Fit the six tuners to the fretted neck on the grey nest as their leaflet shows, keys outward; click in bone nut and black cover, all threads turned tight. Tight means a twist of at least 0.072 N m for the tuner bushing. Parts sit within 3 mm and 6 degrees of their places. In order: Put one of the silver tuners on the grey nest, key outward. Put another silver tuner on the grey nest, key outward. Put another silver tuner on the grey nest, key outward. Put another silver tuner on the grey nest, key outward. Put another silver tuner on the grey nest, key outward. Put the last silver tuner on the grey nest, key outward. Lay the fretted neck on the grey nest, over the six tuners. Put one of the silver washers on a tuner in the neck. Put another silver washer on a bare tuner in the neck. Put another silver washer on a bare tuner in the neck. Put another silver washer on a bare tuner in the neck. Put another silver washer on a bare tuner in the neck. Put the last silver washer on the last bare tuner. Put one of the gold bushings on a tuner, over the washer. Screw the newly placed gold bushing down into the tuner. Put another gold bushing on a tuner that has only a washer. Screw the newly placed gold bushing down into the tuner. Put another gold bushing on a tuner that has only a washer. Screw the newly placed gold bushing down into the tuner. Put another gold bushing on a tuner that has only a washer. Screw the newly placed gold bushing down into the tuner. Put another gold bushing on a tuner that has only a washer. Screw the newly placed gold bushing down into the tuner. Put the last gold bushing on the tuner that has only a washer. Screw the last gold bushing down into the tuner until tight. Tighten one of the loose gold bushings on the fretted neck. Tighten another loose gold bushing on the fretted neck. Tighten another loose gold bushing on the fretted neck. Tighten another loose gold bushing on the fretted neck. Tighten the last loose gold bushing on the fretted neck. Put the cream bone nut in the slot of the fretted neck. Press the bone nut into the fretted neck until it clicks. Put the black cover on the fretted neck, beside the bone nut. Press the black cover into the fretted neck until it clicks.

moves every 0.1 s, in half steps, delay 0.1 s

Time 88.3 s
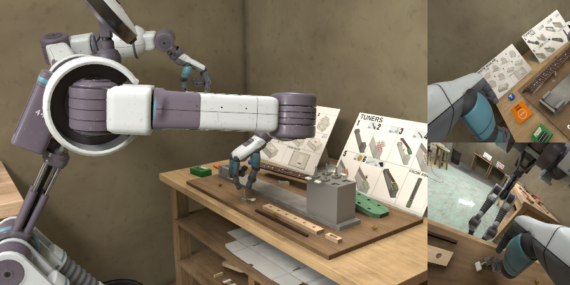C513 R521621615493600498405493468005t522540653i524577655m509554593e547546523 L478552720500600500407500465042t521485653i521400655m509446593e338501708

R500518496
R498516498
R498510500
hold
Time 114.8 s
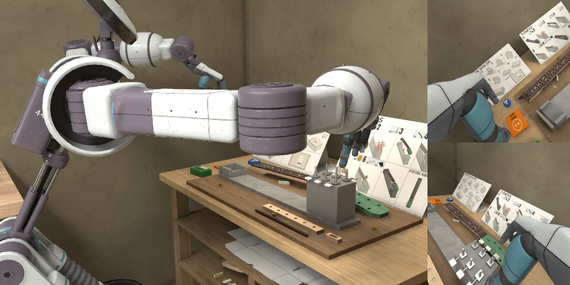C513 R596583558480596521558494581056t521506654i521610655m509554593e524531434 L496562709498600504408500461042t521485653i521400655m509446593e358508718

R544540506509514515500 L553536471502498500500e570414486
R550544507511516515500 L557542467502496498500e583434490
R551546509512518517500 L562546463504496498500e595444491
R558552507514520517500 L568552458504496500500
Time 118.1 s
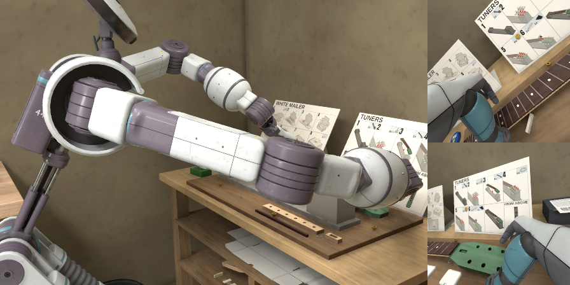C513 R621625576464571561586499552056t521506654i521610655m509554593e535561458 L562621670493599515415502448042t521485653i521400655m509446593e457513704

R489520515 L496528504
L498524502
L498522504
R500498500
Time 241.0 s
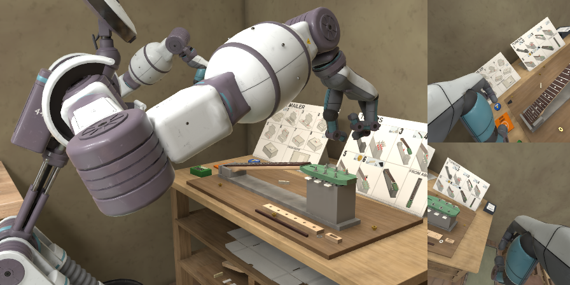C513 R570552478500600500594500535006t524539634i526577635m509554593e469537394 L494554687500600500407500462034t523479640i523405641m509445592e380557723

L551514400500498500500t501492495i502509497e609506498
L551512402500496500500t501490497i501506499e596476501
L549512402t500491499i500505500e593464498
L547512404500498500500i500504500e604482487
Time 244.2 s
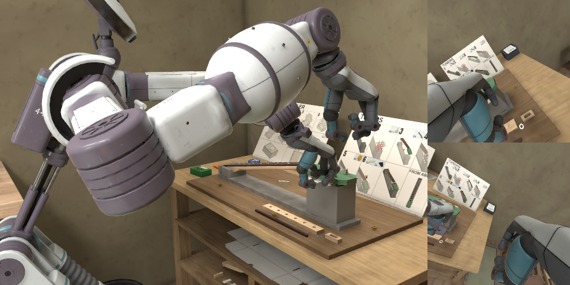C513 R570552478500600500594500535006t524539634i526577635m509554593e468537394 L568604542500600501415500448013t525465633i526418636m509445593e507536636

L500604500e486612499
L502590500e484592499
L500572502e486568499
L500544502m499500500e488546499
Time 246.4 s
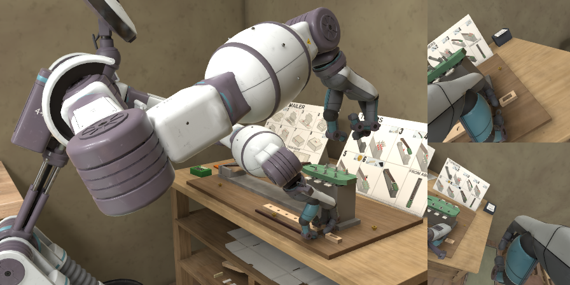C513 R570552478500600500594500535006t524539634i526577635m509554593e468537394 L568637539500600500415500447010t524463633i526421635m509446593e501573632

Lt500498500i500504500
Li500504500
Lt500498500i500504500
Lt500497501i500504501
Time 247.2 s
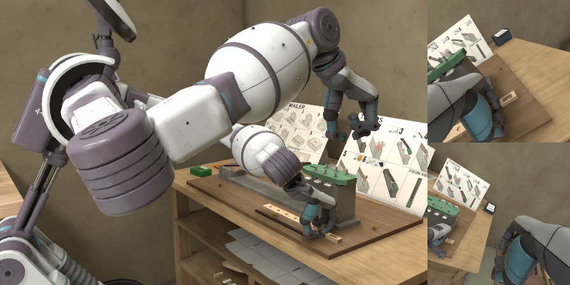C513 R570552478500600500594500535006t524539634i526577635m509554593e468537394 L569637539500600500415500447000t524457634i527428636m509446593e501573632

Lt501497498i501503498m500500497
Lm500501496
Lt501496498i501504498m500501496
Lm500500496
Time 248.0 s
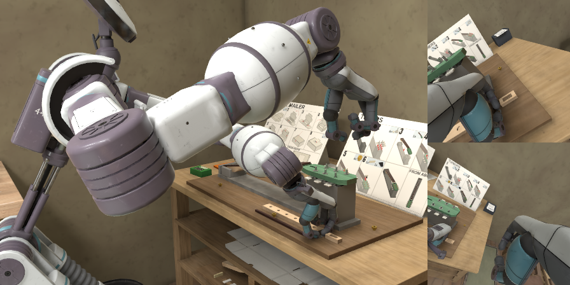C513 R570552477500600500594500535006t524539634i526577635m509554593e468537394 L568637539500600500415500447000t524457634i527428635m509446585e501573632

L498476500
L498448500m500499498
L500420500e513458507
L500406500500502500500e515448507
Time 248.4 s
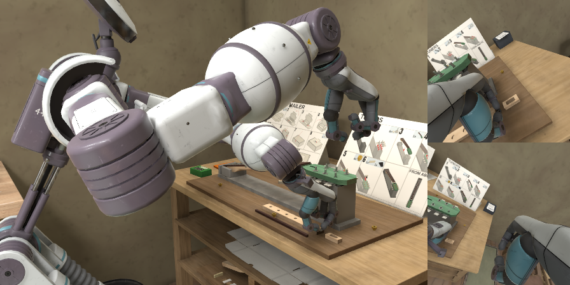C513 R570552477500600500594500535006t524539634i526577635m509554593e468537394 L568629539500600500415500447000t524457633i527428636m509445582e502571632

L502396500500510500500e513444515
L504396504500522500500e508440527
L511400515500536502500e502438546
L524406528500548502500e492440566
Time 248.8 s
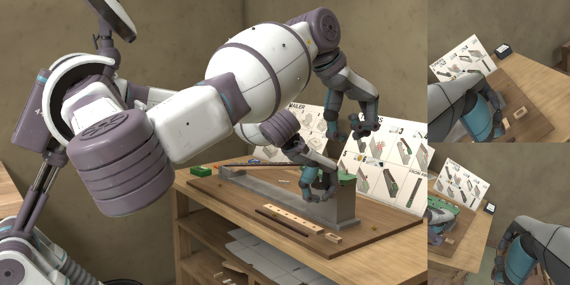C513 R570552477500600500594500535006t524539634i526577635m509554593e468537394 L569608539501600500409500458000t524457633i527428636m509445582e504560636

L542426546500554500500e483452579
L555446561500556500500e474464584
L558470568498556500500e468484581
L555482561498554500500e470492568
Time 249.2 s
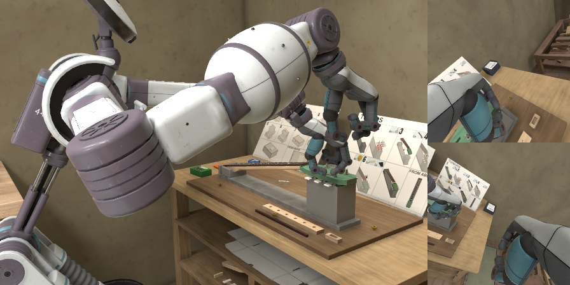C513 R570552477500600500594500535006t524539634i526577635m509554593e468537394 L578593549500600501400500496000t524457633i527428636m509445582e502549650

L540500544498544500500e478500546
L524510526498530500500e483510531
L509510511498516500500
L504504504
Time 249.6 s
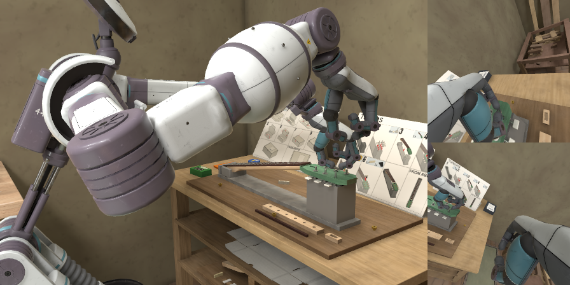C513 R570552478500600500594500535006t524539634i526577635m509554593e468537394 L585593557500600501403500524000t524457633i527428636m509445582e497548660

Lt500497499
Lt500498499i501503498m500500501
Lm500500502
L498502502
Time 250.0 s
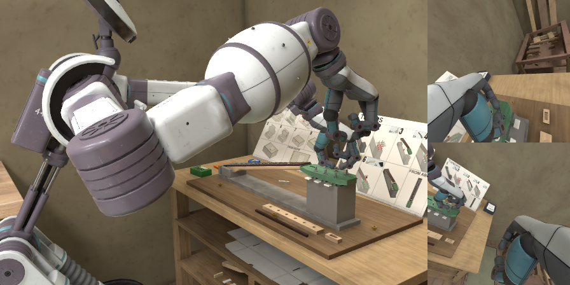C513 R570552477500600500594500535006t524539634i526577635m509554593e468537394 L585593558500600500403500525000t524457634i527428635m509445582e497548661

L496502504m500500502
L496502504
L498504502
L500510500
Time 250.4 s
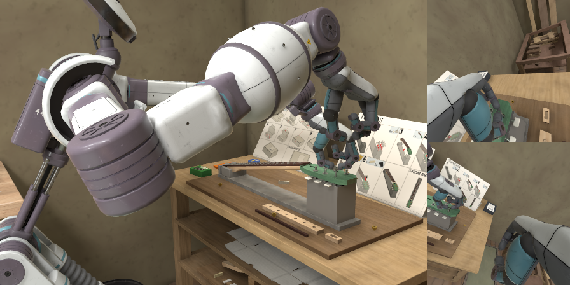C513 R570552478500600500594500535006t524539634i526577635m509554593e469537394 L585594558500600500403500525000t524458634i527428635m509445584e496549662

L500518500
L500516500
L500512500
hold
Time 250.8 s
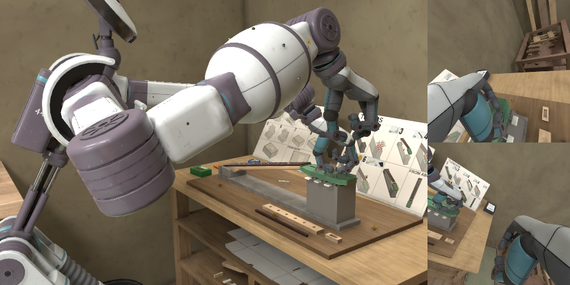C513 R570552477500600500594500535006t524539634i526577635m509554593e469537394 L585597558500600500403500525000t524458634i527428635m509445584e496551662

hold
hold
L500504500
L500508500
L500512500
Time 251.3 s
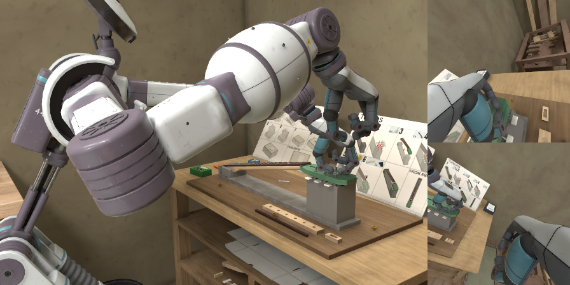C513 R570552477500600500594500535006t524539634i526577635m509554593e469537394 L584597558500600500403500525000t524458634i527428635m509445584e496551662

L500510500
L500510500
L500510500
hold
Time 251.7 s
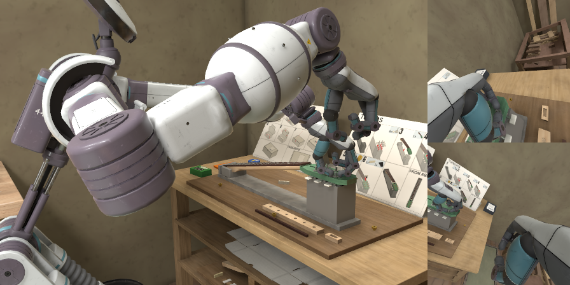C513 R570552477500600500594500535006t524539634i526577635m509554593e469537394 L585599558500600500403500525000t524458634i527428635m509445584e496552662

hold
hold
R504492504500498500500t500497500i500503500 Lt500499500i500501500
R507488511500494500500 L500506500500502500500t500499500i500500501
R516506524500490500500 Lt500501500i500499500
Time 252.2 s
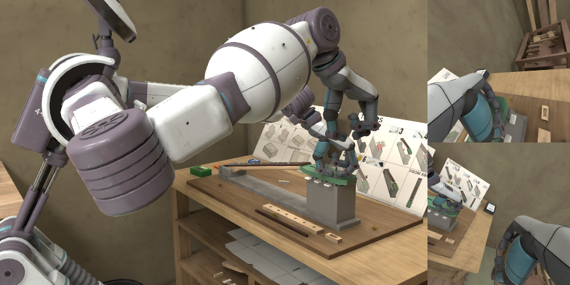C513 R570552478500600500593500536007t524539634i526578635m509554593e469536394 L585600558500600500403500525001t524458633i527428635m509445584e495553662

R527534537500484500500 L500502500500498500500
R536556549500478500500 L500478500e504480500
R539568558500474500500 L500448502t500502500i500499500e504464504
R540572564500472498500 L491420515t500504500i499495500m500500503e499456514
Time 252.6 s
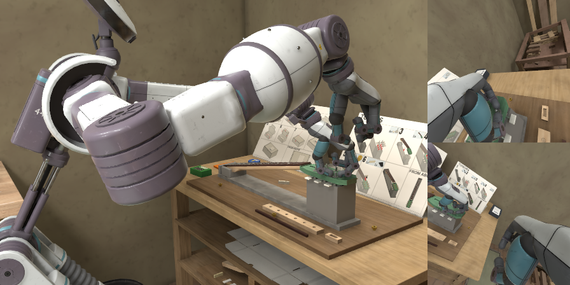C513 R575557485499600500589501546011t524536634i526580635m509554593e474534396 L584598558500600500403500524002t524458633i527428635m509445584e496552662

R540574566502472498500 L477414532t500507500i498491500m500500506e489454529
R540574566502470500500 L460434559500498502500t500510502i498489501m500500506e471466556
R540572566502470500500 L449460580500496502500t500510501i498489500m500500504e455484572
R542574566500470498500 L441478591500494502500t501510501i499489500m500500503e442494583
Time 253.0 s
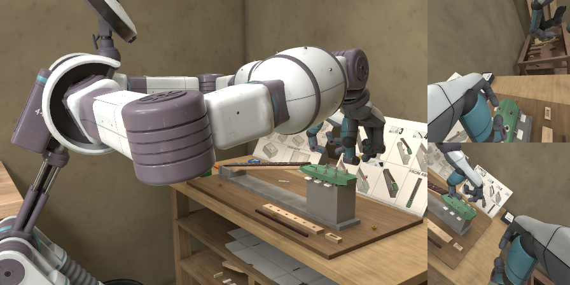C513 R584573498499600500577501564011t524536634i526580635m509554593e486529402 L580582565501600500403501524014t524466634i526419635m509445590e493543669

R542574566500470498500 L439482593500492502500t498511505i498490505e436492585
R540574564502470498500 L439484593500492502500t496511511i497491509e435492578
R540574564502470500500 L439484591500490502500t498508511i498495510e431494576
R542572564502470500500 L439482591500490502500t497504506i499498506e429492570
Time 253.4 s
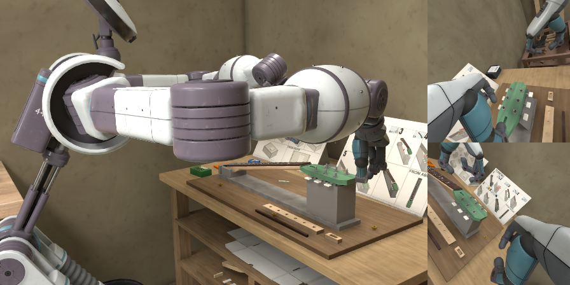C513 R593588513499600499561501579011t524536634i526580635m509554593e500526411 L567578584501600499402501519035t522480640i523405641m509445593e480542686

R542574566502470498500 L439484593502488502500t500501502i499497504e428490566
R542574566500470498500 L439486593502488502500e422490565
R540572564500470498500 L439484591500488502500e416490565
R542572564500472498500 L439482593500488502500t501501500e414490558
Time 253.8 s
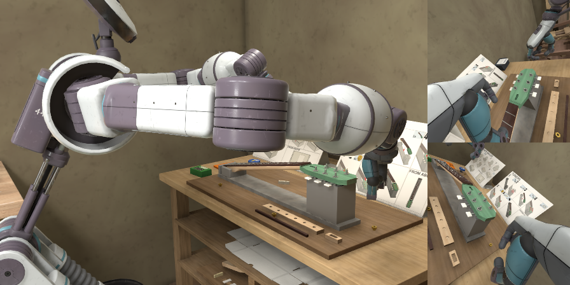C513 R602604526499600499541501591011t524536634i526580635m509554593e516527425 L555574603501600500401501510041t521483647i522400648m509445593e464540701

R540572564502474500500 L439484593500488502500e411492554
R539568562502478500500 L439484591500488502500e407490550
R535562555500482498500 L441484591500488502500e403490547
R525550538500488498500 L439484591502490502500e404490541
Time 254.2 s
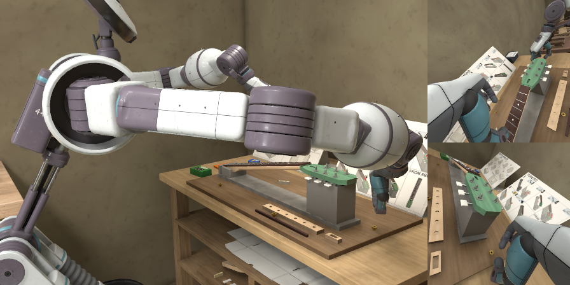C513 R611619540499600500523500597011t524536634i526580635m509554593e529534442 L542571623501600499400501501042t522484647i521399648m509445593e444538714

R512538521500492498500 L439484591502490502500e398490539
R505520507 L437480591500488502500e395488533
L437480591500488502500e395490527
R498502500 L439484591500488502500e394490522
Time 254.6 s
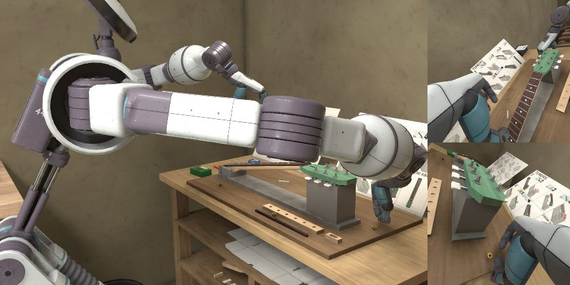C513 R615627546500600500516500599011t524536634i526580635m509554593e534539450 L529567643501600500400501493042t522484647i521399648m509445593e422536722

L441484591500488500500e392488516
L441482591500488500500e393488510
L439484591500488502500e397492505
L440484589500488502500e396488500
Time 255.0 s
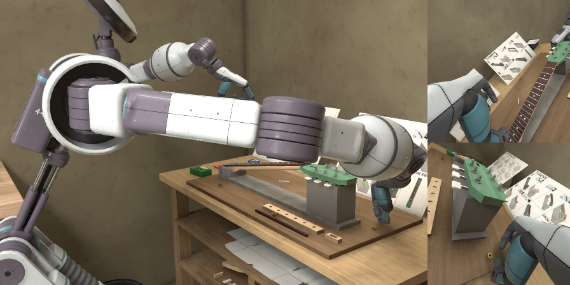C513 R615627546500600500516500599011t524536634i526580635m509554593e534540449 L516563662501600499401501484042t522484647i521399648m509445593e398534726

L439484591500488502500
L439482591502488500500
L439484591502488500500
L441482591500490500500
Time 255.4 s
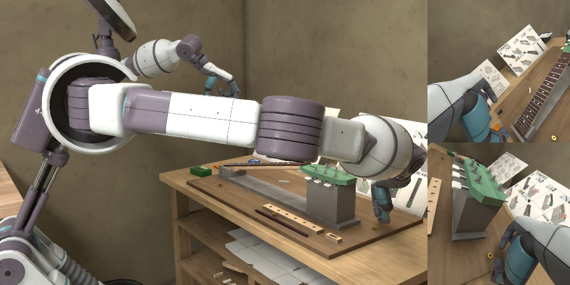C513 R615627546500600500516500599011t524536634i526580635m509554593e534539450 L503560682500600499403500476042t522484647i521399648m509445593e376532725

L439482591500490502500
L439484591500490502500
L442484589500492500500
L444484585500494500500
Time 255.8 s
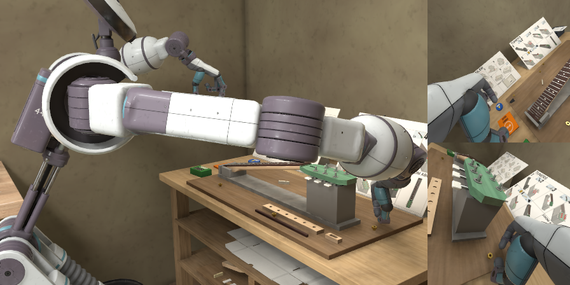C513 R615627546500600500516500599011t524536634i526580635m509554593e534539450 L490556701500600499405500469042t522484647i521399648m509445593e357530721

L447486579502494500500e446500481
L458488562e459502482
L472492544
L486498523500498502500
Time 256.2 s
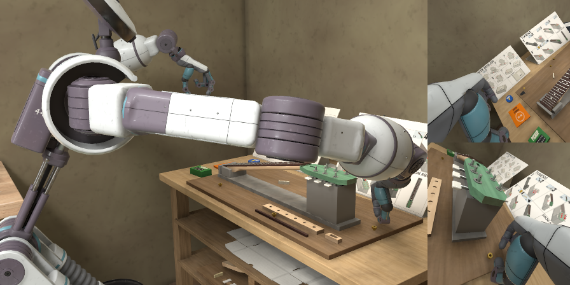C513 R615627546500600500516500599011t524536634i526580635m509554593e534540449 L480553718501600500406501465042t522484647i521399648m509445593e344529716

hold
hold
hold
R490510501500498500500
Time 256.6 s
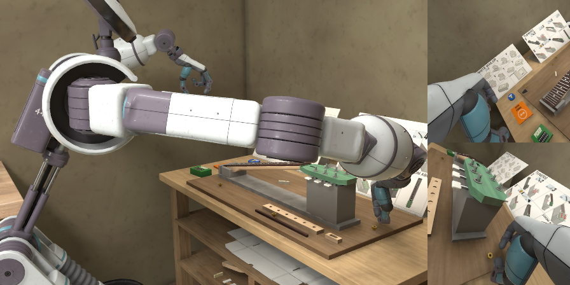C513 R615627546500600500516500599011t524536634i526580635m509554593e534540449 L478553721500600500407500464042t522484647i521399648m509445593e342529716

R482520502500496500500
R484522503500496500500
R492518501
R496518502500498500500
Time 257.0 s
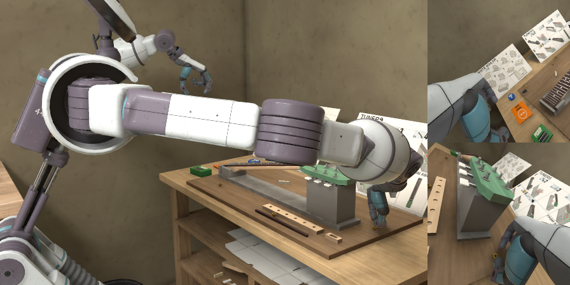C513 R612630546500600500514500599011t524536634i526580635m509554593e533541449 L478553721500600500407500464042t522484647i521399648m509445593e343529716

R498518500
R500510500
hold
hold
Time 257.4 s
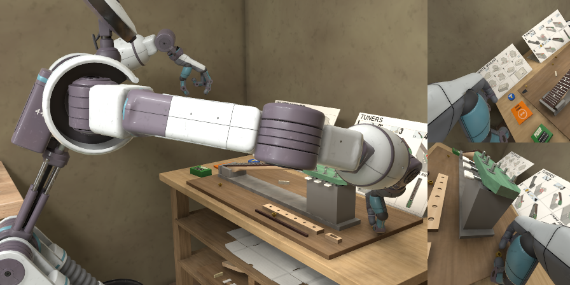C513 R612634546500600500513500599011t524536634i526580635m509554593e533543449 L478553721500600500407500464042t522484647i521399648m509445593e343529716

R500500500t500505500i500496500
Rt500507500i500495500
Ri500495500
Ri501495500
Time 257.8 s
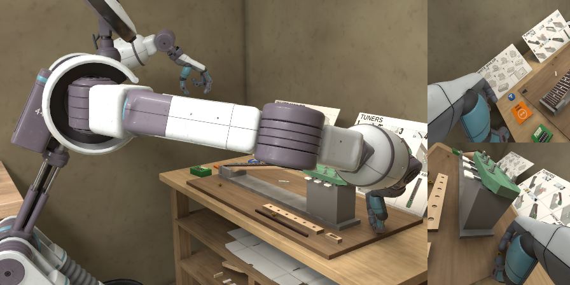C513 R612634546500600500513500599004t524542634i526576635m509554593e534543449 L478553721500600500407500464042t522484647i521399648m509445593e343529716

Ri501495500
Rt500502499i501495500
Rt500503500i500499500
Rt500501499i500499499
